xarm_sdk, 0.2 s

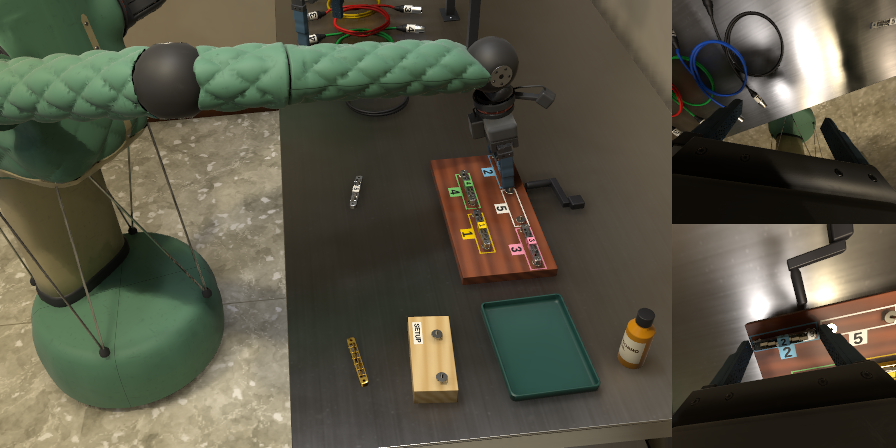R 996 187 36, 14 10 -99, 59 -81 1, 93. L 600 229 196, 0 0 -100, 0 -100 0, 110. Camera 1335 -841 882, -42 60 -68, 85 52 -6
right.set_servo_cartesian([995.6, 187.1, 36.1, 179.7, -9.8, 36.1])
right.set_gripper_position(722)
left.set_servo_cartesian([600.0, 228.8, 196.2, -180.0, 0.1, 0.0])
left.set_gripper_position(850)

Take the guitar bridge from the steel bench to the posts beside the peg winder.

right.set_servo_cartesian([996.2, 187.6, 39.2, 179.7, -9.8, 36.1])
left.set_servo_cartesian([599.9, 228.7, 196.3, -180.0, 0.1, 0.0])
